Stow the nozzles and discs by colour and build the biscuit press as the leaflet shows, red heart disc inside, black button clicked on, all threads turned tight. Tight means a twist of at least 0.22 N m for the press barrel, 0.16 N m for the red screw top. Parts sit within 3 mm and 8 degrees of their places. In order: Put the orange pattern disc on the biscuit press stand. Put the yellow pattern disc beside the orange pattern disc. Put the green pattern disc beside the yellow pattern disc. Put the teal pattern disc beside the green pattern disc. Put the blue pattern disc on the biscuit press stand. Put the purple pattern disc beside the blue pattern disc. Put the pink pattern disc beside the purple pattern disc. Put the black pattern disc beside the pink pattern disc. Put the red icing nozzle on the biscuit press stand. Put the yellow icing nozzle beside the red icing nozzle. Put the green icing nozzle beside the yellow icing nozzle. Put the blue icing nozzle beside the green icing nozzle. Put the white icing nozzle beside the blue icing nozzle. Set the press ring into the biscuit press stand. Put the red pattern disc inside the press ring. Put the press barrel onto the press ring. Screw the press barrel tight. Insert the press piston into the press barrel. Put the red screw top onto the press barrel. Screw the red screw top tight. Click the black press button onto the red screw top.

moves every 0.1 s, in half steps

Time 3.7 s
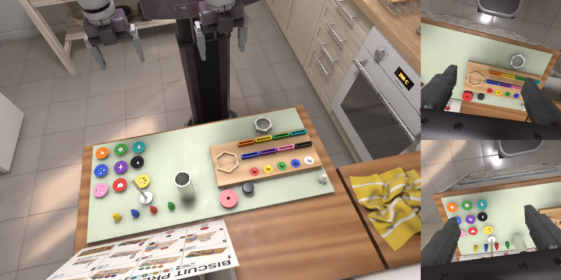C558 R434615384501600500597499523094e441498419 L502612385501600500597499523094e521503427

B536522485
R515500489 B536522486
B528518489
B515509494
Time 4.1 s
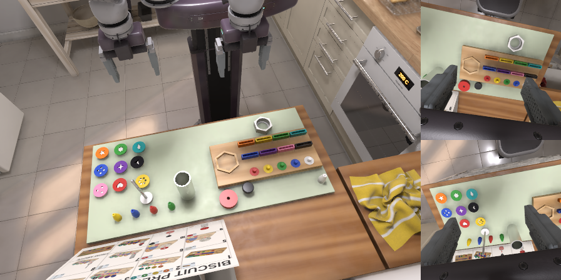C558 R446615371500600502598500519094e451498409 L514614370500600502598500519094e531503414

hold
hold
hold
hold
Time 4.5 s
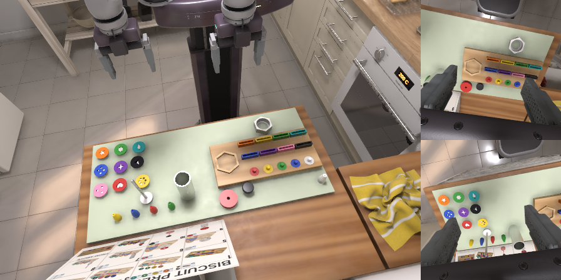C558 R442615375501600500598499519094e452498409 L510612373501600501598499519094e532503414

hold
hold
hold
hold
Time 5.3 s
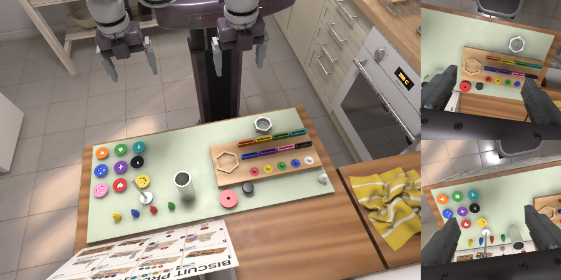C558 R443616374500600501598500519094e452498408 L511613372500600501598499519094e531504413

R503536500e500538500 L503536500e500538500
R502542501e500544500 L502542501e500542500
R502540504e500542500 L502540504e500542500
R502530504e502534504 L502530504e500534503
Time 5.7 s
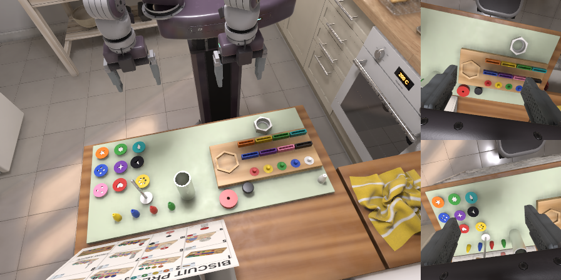C558 R443626373500600501598500519094e452507407 L512624372500600501598499519094e531513413

Re502518504 L502514504e500518503
hold
hold
hold
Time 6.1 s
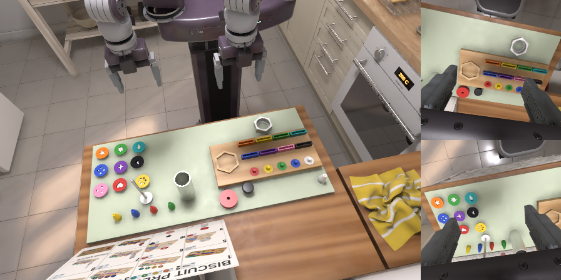C558 R443626373500600501598500519094e452509408 L512624372500600501598499519094e532515413

R500500503
R499500502500500500464 L502498501500500500460
R490504499500494500500 L500502494500502506460
R478510495500488500500 L499510486500506516460
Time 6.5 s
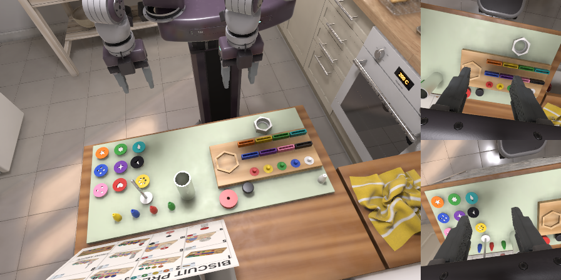C558 R442627373500600501598499521059e451510407 L511625371499600501598501519059e532515413

R455534485499476502500 L500534469499512528463
R430560474499464502500 L500556450497518540500
R415576470499458502500 L499572436495522551500
R410584470499456502500 L499580431495522559500
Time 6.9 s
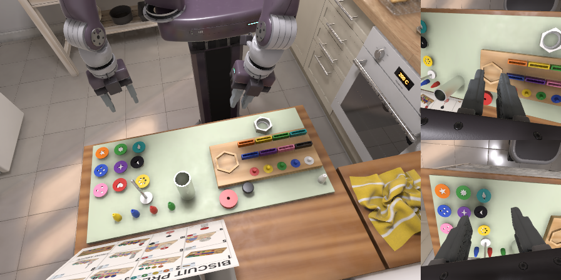C558 R426641367501600501588499547058e441518395 L510638359466594503594534505022e538525400

R410588470500454503500 L501578435495522559500
R411588471499454504500 L500568445494520553500
R414590474497454503500 L502550464494514537500
R416592475497454503500 L502534483496506523500
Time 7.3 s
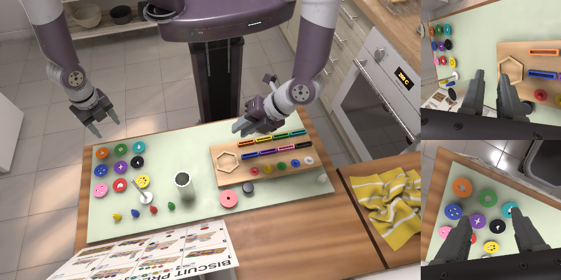C558 R407661361501600501567498574058e424537384 L510652349438578508578562492022e547547383

R417588477497456503500 L500516494497502510500
R425584477497460503500
R449568485497472503500
R475548492497484503500
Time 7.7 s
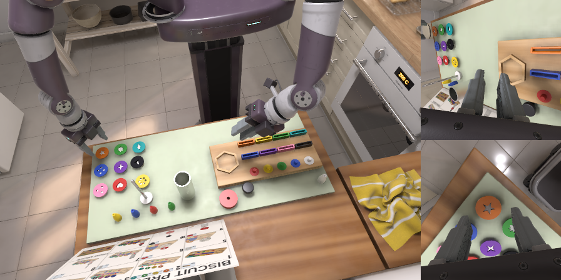C558 R394677357501600501547498588058e412556379 L510653348436577507576564491022e549550382

R493524496
hold
hold
hold
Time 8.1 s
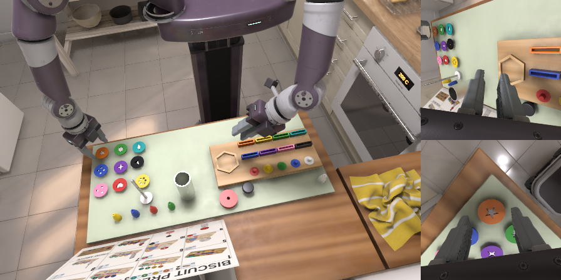C558 R393680356500600500545500589058e411559378 L510653348436577507576564492022e549550382

R500498503
hold
L503498503
R503496503 L505498504
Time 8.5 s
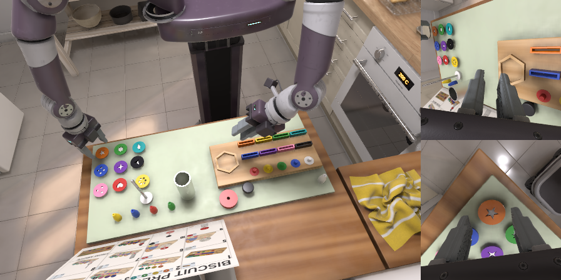C558 R393680356500600500545500589058e411559378 L510653348436577507576564492022e549550382

hold
R502496504
hold
hold
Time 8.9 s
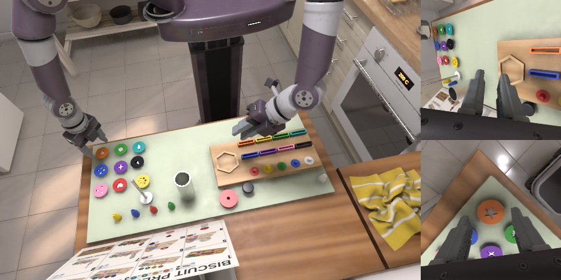C558 R393680356500600500545500589058e411559379 L510653348436577507576564492022e549550382

R502506501
R504518501
R506528502
R503532503
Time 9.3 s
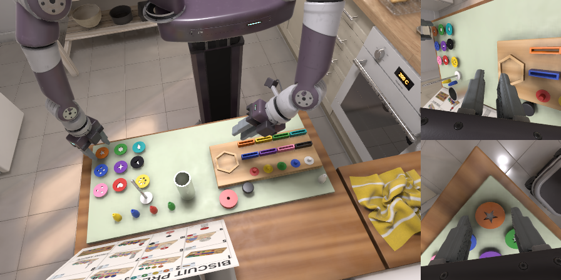C558 R394685356500600500545500589058e411562378 L510653348436577507576564492022e549550382

R500528503
R500520503499500502484
R502508501
hold
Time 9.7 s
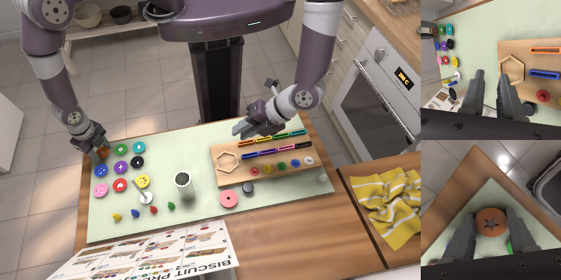C558 R393689356500600500545500589045e410567377 L510653348436577507576564492022e549550382

hold
R503494503
R504480501498498496500
R510464501498496490500
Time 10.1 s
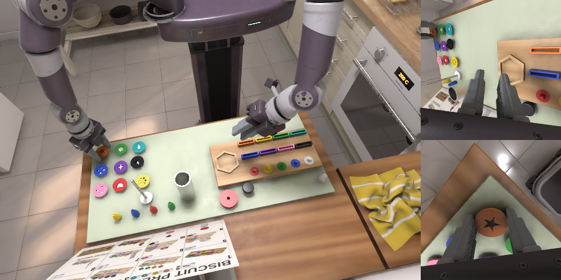C558 R394686356502600499544500590045e411565377 L510653348436577507576564492022e549550382

R530450499496496486500
R558444500496494483500
R590450496494490479500
R617460495494490474500
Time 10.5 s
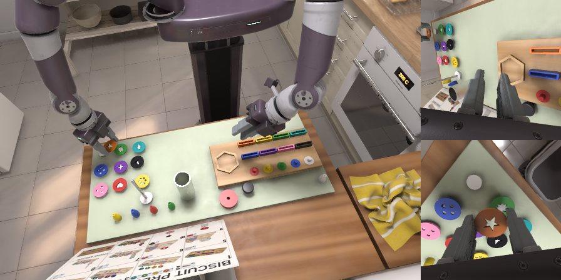C558 R409676355514599496539498592045e415555379 L510653348436577507576564492022e549550382

R629468494492490469500
R631468494492488469500
R631470494492488469500
R633472493492488469500
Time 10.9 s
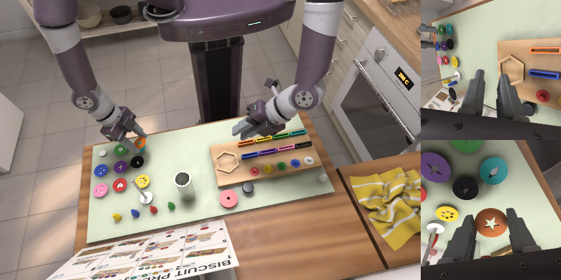C558 R437670353535593493531496595045e426550378 L510653348436577507576564492022e549550382

R634474494490488468500
R633476495489490470500
R633478495491490471500
R633480495492488469500e554512483
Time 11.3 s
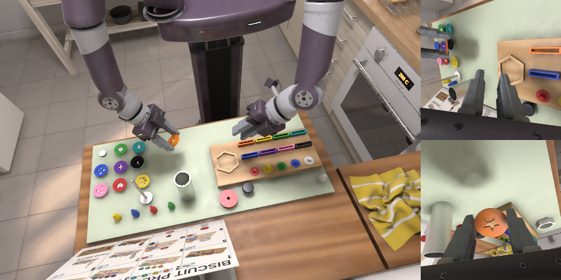C558 R465665351554584491522497597045e438550376 L510653348436577507576564492022e549550382

R634482494492488469500e555518479
R631484494491490471500 L502498501
R627484496491490471500
R618486498492490472500
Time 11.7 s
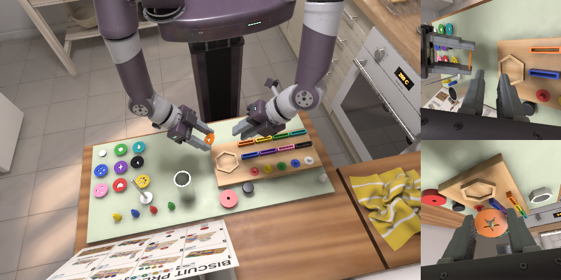C558 R492662349570571491514499599045e451554373 L510653348436577507576564492022e549550382

R588492502494494479500
R554498502496496486500
R527500502
hold
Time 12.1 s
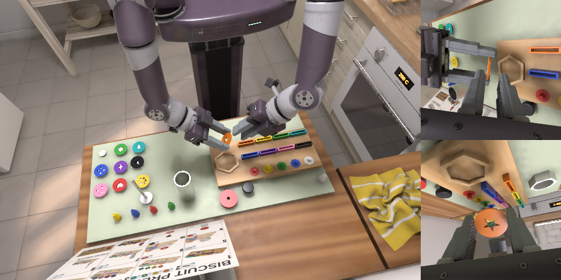C558 R503662349576564491511500599045e458558372 L510653348436577507576564492022e549550382

hold
hold
L492506503503498503500
L482516503505494504500
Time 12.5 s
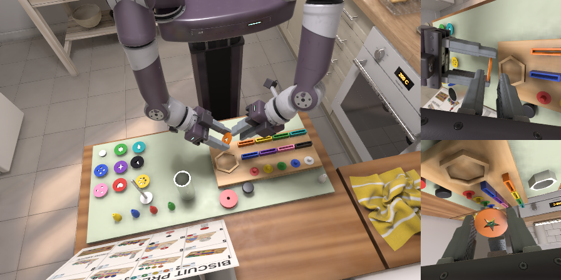C558 R503662349576564491511500599045e458558372 L509654348435576507575565493022e548551381

L475524502
L473528503502498501500
L475526505
L480520504500498500478
